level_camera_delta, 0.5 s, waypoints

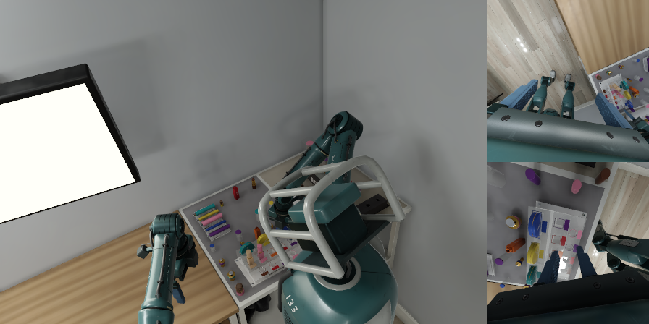R 16 1120 961, 0 100 -1, 82 -1 -58, 33. L -263 868 618, 0 100 0, 19 0 98, 110. Base. Camera 1253, -8 62 78, 99 13 0

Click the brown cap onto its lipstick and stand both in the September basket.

R662567534501491500500 L500500500 B500500500
